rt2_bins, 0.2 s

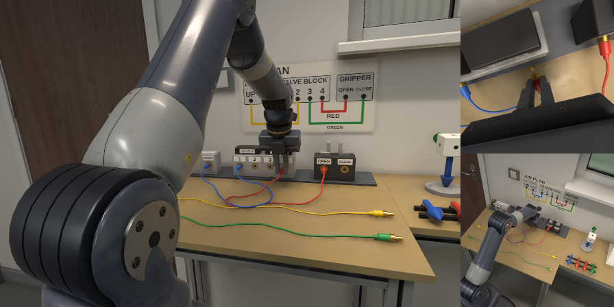R 669 -77 52, 25 0 -97, -2 -100 0, 13. Camera -122 -190 318, 91 31 -25, 31 -95 -6

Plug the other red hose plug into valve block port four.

0 130 125 128 128 128 128 255
